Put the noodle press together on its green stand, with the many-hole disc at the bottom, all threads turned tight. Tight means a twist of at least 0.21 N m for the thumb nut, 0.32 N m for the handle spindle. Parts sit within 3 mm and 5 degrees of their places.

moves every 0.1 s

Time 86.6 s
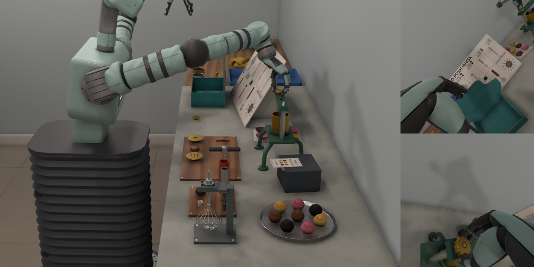C522 R570650709501600500564500423018t504525603i518556605m504556605e496609679 L480607833499600499400499501080t513510603i518411604m503410605e421618867

Rt513520494i498487496m500493498
Rt501505499i501497499m500501500
Rt496500499i501500500m500504501
Rt497499500i501500500m500505501
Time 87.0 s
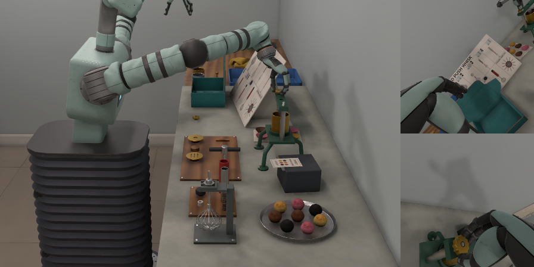C522 R570650709501600500563500422021t503524603i519558605m504557605e496609679 L480607833499600499400499501080t513510603i518411604m503410605e421618867

Rt498498499i500501499m500504500
Rt500497500i500501500m500503500
Rt503491500i500506500m500507500
Rt506492501i499507500m500505500
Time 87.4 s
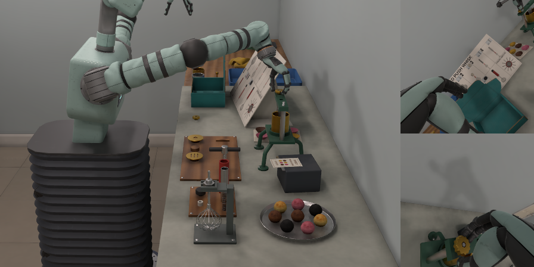C522 R570650710500600500563500423031t504518603i519562605m504563605e496609679 L480607833500600499400500501080t513510603i518411604m503410605e421618867

Rt507495501i499505500m500502500
Rt506498501i499500500
R498496499t504499501
R498487499t503500500
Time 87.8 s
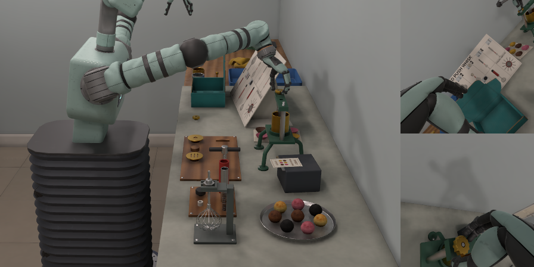C522 R570649710500600500563500423036t511515604i518564605m504563605e496609679 L480607833499600499400499501080t513510603i518411604m503410605e421618867

R499476498t502500500
R498467499
R498463499
R498469499
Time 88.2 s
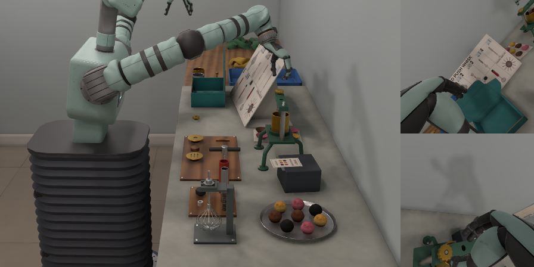C522 R570635709500600500563500423036t512515604i518564605m504563605e494603683 L480607833500600499400500501080t513510603i518411604m503410605e421618867

R498479499
R499490499500500500500
hold
hold
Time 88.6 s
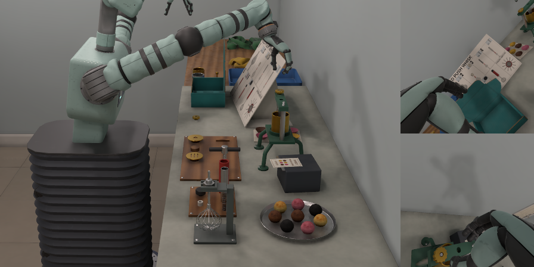C522 R570631710500600500563500423036t512515604i518564605m504563605e493602687 L480607833499600499400499501080t513510603i518411604m503410605e421618867

hold
hold
hold
R497498498
hold
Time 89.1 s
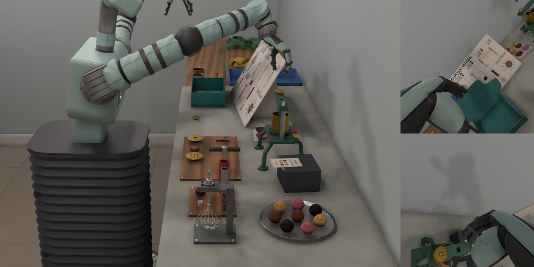C522 R569631710500600500563500423036t512515604i518564605m504563605e493602686 L480607833500600499400500501080t513510603i518411604m503410605e421618867

hold
hold
B500500502
B498500513
B495501530
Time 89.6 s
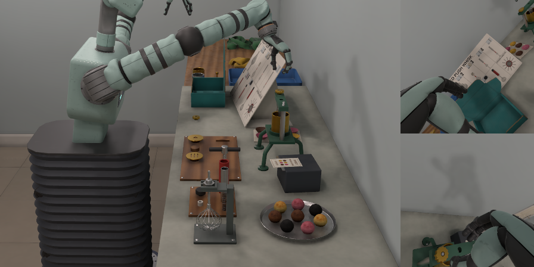C522 R570631712500600500565500424036t512515604i518564605m504563605e493601687 L479607834499600499400499499080t513510603i518411604m503410605e418618867

B492501545
B490501556
B489501561
B489501560
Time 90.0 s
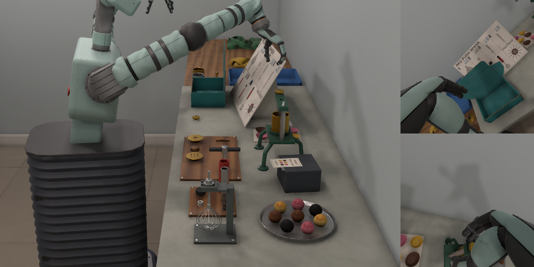C522 R567631740500600500576500435036t512515604i518564605m504563605e495601703 L457607846500600499401500483080t513510603i518411604m503410605e392618868

B491501551
B494501537
B497500520
hold
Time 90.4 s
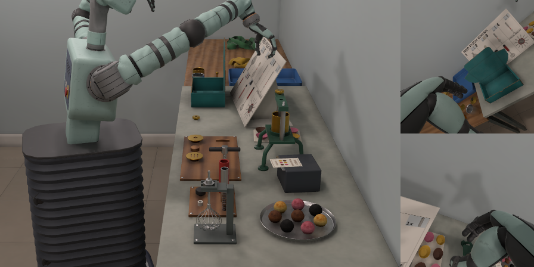C522 R562631759500600500583500445036t512515604i518564605m504563605e496602714 L440607851500600499404500472080t513510603i518411604m503410605e374618866

hold
hold
hold
hold
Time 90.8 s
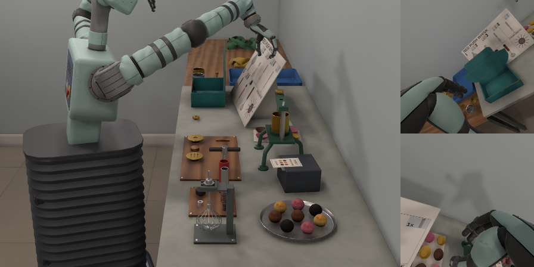C522 R563631758500600500583500445036t512515604i518564605m504563605e496602714 L441607851500600499404499472080t513510603i518411604m503410605e374618866

hold
hold
hold
R493505501t500499500i500501500m500502500
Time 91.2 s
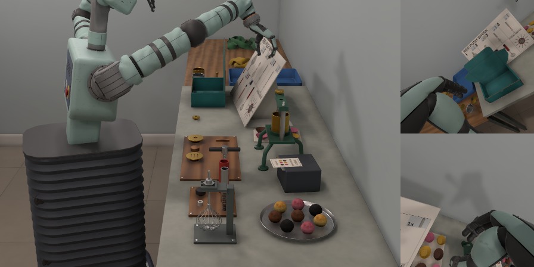C522 R562631758500600500583500445036t512515604i518564605m504563605e496602714 L441607851500600499404500472080t513510603i518411604m503410605e374618866

R484512505
R476519508
R471525511500499500500i500501500
R468530513
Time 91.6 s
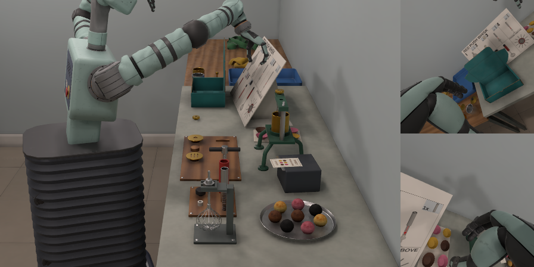C522 R553640763501600500584499445038t512514604i518565605m503565605e498601709 L441607851500600499404500472080t513510603i518411604m503410605e374618866

R466532514
R465532514
R465533514500499501500
R465533514e503518509
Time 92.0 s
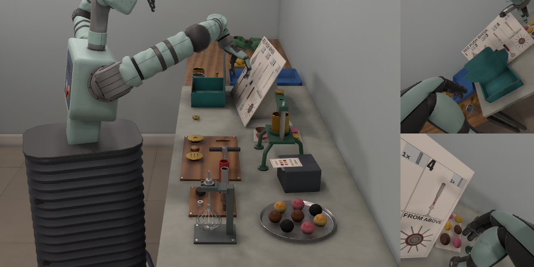C522 R538655769501600500584499446038t512514604i518565605m503565605e499605709 L441607851500600499404499472080t513510603i518411604m503410605e374618866

R465532514
R465532515501499501500
R466532515e496511518
R466532514e495513519
